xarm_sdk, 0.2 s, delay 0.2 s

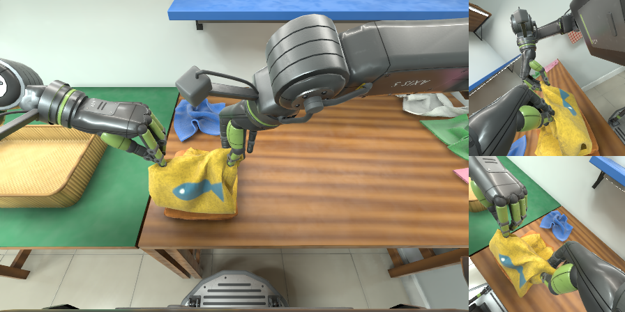R 328 9 190, -23 13 -96, 92 34 -18, 1, tips 15 42 122, 16 59 125, 4 58 125, -12 53 122, -27 54 109. L 328 147 190, -4 -34 -94, -9 94 -33, 0, tips 14 -48 124, 23 -55 127, 4 -44 124, -12 -47 122, -27 -49 109. Base. Head 0 52. Camera 97 1 490, 62 0 -78, 0 -100 0
right.set_servo_cartesian([327.7, 8.9, 190.2, -169.4, -11.3, 108.0])
right.set_gripper_position(9)
right.move_thumb(14.9, 42.2, 122.3)
right.move_index(16.3, 58.7, 124.7)
right.move_middle(4.3, 57.8, 125.4)
right.move_ring(-12.2, 52.7, 122.0)
right.move_little(-27.2, 54.0, 108.9)
left.set_servo_cartesian([327.6, 147.0, 190.5, -160.5, -3.9, -176.1])
left.set_gripper_position(0)
left.move_thumb(14.3, -47.7, 124.1)
left.move_index(23.2, -55.4, 127.1)
left.move_middle(3.9, -43.5, 123.9)
left.move_ring(-12.3, -46.6, 121.6)
left.move_little(-27.1, -48.9, 109.1)
base.move(0.0, 0.0, 0.0)
head.move(-0.1, 51.5)

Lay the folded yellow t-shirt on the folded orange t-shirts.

right.set_servo_cartesian([356.2, 9.0, 175.2, -174.3, -11.7, 107.6])
right.set_gripper_position(0)
right.move_thumb(20.8, 76.0, 102.3)
right.move_index(20.2, 36.9, 115.3)
right.move_middle(4.6, 45.4, 119.7)
right.move_ring(-12.2, 53.2, 121.8)
right.move_little(-27.1, 53.9, 108.9)
left.set_servo_cartesian([355.8, 145.5, 175.0, -161.8, -0.7, -174.8])
left.move_thumb(21.0, -87.9, 99.2)
left.move_index(17.9, -25.4, 112.8)
left.move_middle(5.2, -35.9, 118.8)
left.move_ring(-12.3, -46.7, 121.6)
left.move_little(-27.0, -48.9, 109.1)
head.move(0.1, 51.5)
